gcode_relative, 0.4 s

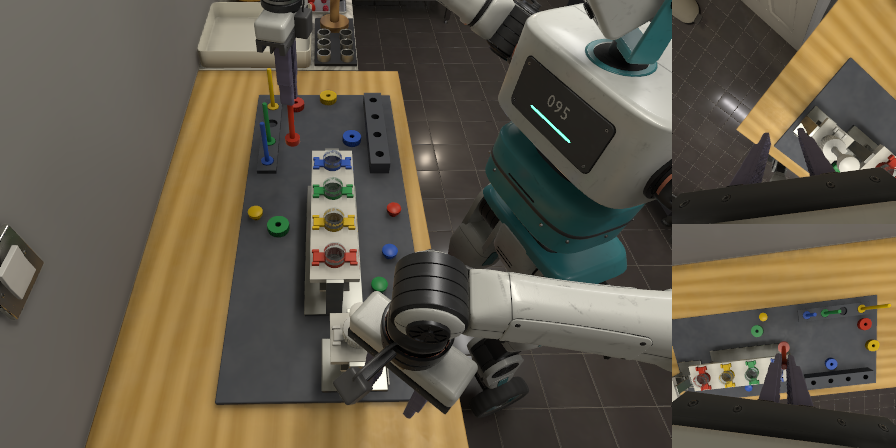R 518 -262 287, 0 0 -100, -57 -82 0, 10. L 548 268 195, 0 0 -100, 47 -88 0, 50. Base. Camera 691 401 777, -23 -57 -79, -93 36 2

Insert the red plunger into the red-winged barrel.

T1 G91 G1 X4.4 Y92.7 Z5.8 A0.0 B0.0 C0.0 S0.0
